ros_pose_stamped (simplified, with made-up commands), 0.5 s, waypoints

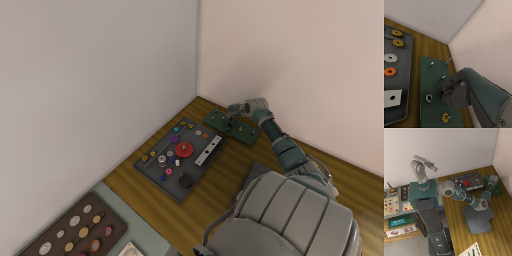R 392 -644 45, 3 -5 -100, 89 -45 5, 2, tips 15 37 124, 24 55 126, 7 54 125, -10 43 56, -22 42 51. Base. Head -46 48. Camera 106 -63 683, 47 -48 -75, -72 -70 0
pose: {position: {x: 0.3915, y: -0.6440, z: 0.0445}, orientation: {x: 0.852, y: 0.523, z: 0.002, w: 0.028}}
gripper: {position: 0.0024}
thumb: {thumb_x: 0.0153, thumb_y: 0.0373, thumb_z: 0.1245}
index: {index_x: 0.0237, index_y: 0.0550, index_z: 0.1257}
middle: {middle_x: 0.0066, middle_y: 0.0544, middle_z: 0.1251}
ring: {ring_x: -0.0100, ring_y: 0.0429, ring_z: 0.0561}
little: {little_x: -0.0219, little_y: 0.0418, little_z: 0.0511}
base: {forward: 0.0000, left: 0.0000, turn_left: 0.000}
head: {pan: -0.797, tilt: 0.838}

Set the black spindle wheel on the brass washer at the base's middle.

pose: {position: {x: 0.3914, y: -0.6443, z: 0.0429}, orientation: {x: 0.852, y: 0.522, z: 0.002, w: 0.028}}
gripper: {position: 0.0060}
thumb: {thumb_x: 0.0150, thumb_y: 0.0344, thumb_z: 0.1243}
index: {index_x: 0.0239, index_y: 0.0572, index_z: 0.1256}
middle: {middle_x: 0.0058, middle_y: 0.0564, middle_z: 0.1253}
ring: {ring_x: -0.0101, ring_y: 0.0431, ring_z: 0.0559}
little: {little_x: -0.0215, little_y: 0.0419, little_z: 0.0512}
base: {forward: 0.0002, left: -0.0002, turn_left: 0.000}
